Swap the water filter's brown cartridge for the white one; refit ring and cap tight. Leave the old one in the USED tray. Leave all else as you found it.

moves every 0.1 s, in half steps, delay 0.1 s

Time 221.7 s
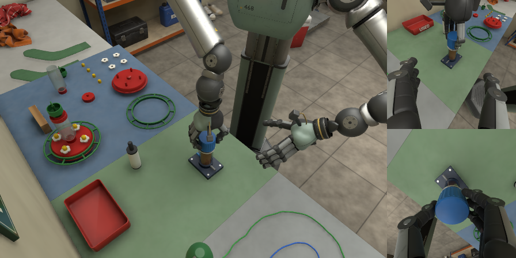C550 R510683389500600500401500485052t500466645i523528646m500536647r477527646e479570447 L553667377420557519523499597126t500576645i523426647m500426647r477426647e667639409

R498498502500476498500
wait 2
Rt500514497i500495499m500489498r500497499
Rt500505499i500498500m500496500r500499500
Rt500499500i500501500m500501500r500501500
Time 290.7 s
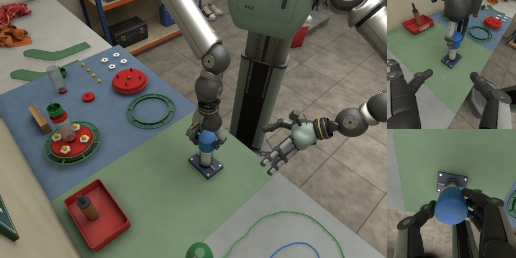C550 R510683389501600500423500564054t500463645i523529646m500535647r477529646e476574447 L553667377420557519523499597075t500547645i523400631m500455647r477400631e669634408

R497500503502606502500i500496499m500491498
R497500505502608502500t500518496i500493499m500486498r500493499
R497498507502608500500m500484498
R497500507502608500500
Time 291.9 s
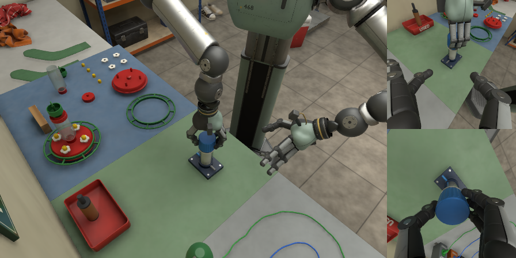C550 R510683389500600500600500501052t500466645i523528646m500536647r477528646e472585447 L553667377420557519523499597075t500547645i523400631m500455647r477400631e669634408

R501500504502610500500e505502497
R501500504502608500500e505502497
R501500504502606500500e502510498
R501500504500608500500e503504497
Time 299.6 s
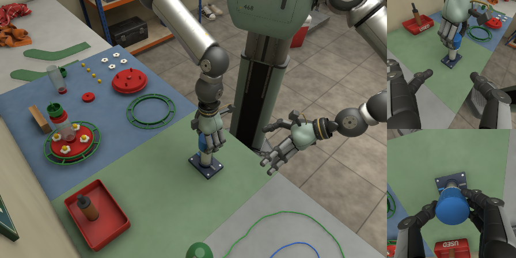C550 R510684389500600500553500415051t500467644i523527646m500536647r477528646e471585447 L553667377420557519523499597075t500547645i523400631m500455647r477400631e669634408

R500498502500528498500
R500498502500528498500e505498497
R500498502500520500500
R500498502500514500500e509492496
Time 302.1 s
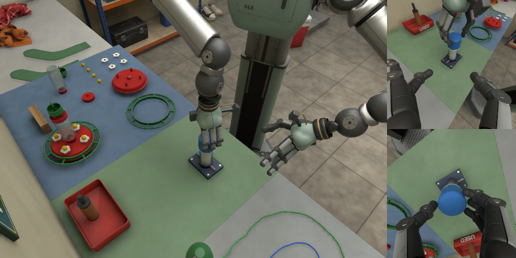C550 R510676389501600500528500404062t500461644i523532646m500541647r477535646e472580448 L553667377420557520523499597075t500547645i523400631m500455647r477400631e669634408

R481436535489500480500t500488500i500514500m500511499r500512500
R473460545484500473500t500488500i500511500m500511499r500512500
R470480550483500469500t500488500i500511500m500512500r500512500e399534590
R471490547483500469500t500490500i500509500m500509500r500510500
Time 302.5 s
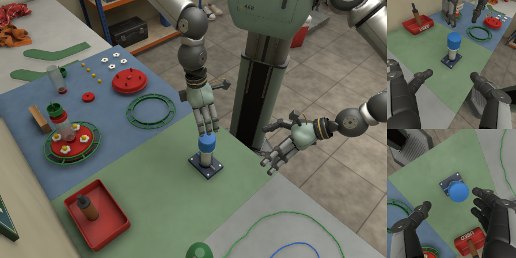C550 R506664396517598490527486405088t500448645i523550646m500554646r477550647e455575462 L553667377420557520523499597075t500547645i523400631m500455647r477400631e669634408

R473494547483500469500t500494500i500506500m500505500
R475492546483500471500m500501500
R477492544486500472500m500498500
R479494537487500476500
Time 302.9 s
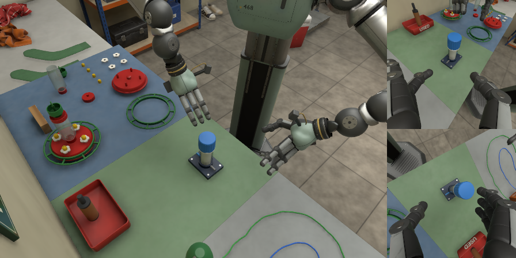C550 R501662406539590478521468408101t500441645i523557646m500560646r477557647e437584484 L553667377420557519523499597075t500547645i523400631m500455647r477400631e669634408

R482496531490500482500
R488496521493500485500
R496498511
hold
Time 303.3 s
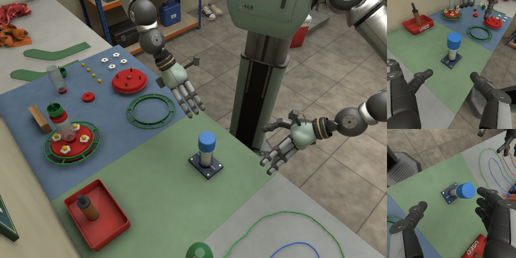C550 R497661411550582472516460410100t500441645i523558647m500559646r477558647e431590500 L553667377421557519523499597075t500547645i523400631m500455647r477400631e669634408

hold
hold
hold
R499498504
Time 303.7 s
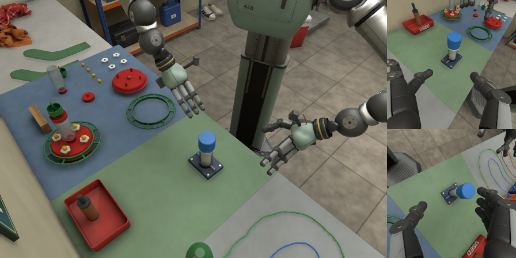C550 R498661411550582472517460410100t500441645i523558647m500559646r477558647e431590500 L553667377420557519523499597075t500547645i523400631m500455647r477400631e669634408

hold
hold
hold
hold
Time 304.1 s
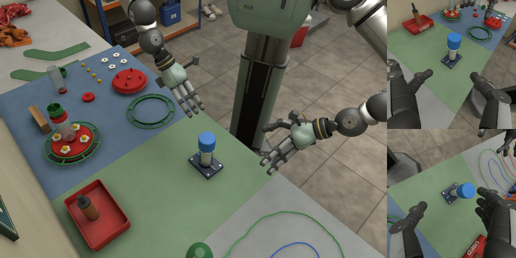C550 R498661411550582472517460410100t500441645i523558647m500559646r477558647e430590500 L553667377420557519523499597075t500547645i523400631m500455647r477400631e669634408

hold
hold
hold
hold
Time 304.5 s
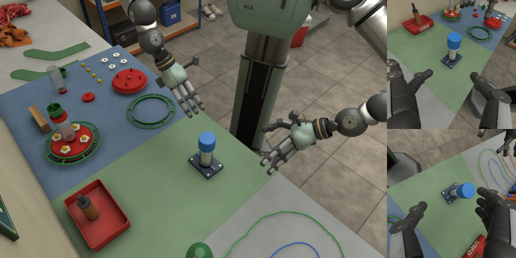C550 R498661411550582472517460410100t500441645i523558647m500559646r477558647e430590500 L553667377420557519523499597075t500547645i523400631m500455647r477400631e669634408

hold
hold
hold
hold
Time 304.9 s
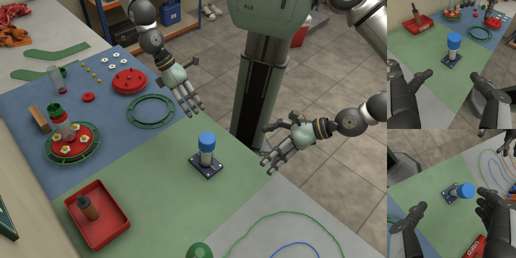C550 R498661411550582472517460410100t500441645i523558647m500559646r477558647e430590500 L553667377420557519523499597075t500547645i523400631m500455647r477400631e669634408

done
